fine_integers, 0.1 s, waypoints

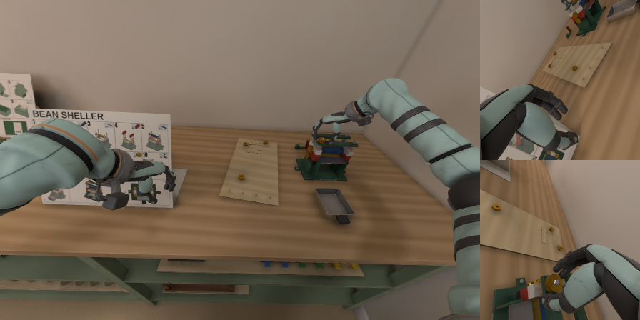R 587 -452 175, -1 0 -100, 88 48 -1, 35, tips 13 16 104, 20 63 105, 6 63 105. L 459 84 162, 0 0 -100, -76 65 0, 30, tips 12 -18 105, 20 -61 105, 5 -61 105. Base. Camera 174 -24 475, 75 -22 -63, -24 -97 4
58688,-45237,17541,-16034,-26967,87,3508,1266,1554,10428,1983,6329,10540,561,6315,10528,45911,8442,16207,-13232,28489,-15,3015,1218,-1793,10481,2045,-6077,10514,506,-6058,10543,0,0,0

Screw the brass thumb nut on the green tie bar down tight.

58774,-45211,17498,-8798,-30183,16,3637,1187,1557,10403,1984,6309,10537,556,6380,10525,45990,8466,16163,-13373,28483,15,2986,1233,-1856,10481,2041,-6039,10611,500,-6010,10544,-9,-8,-4
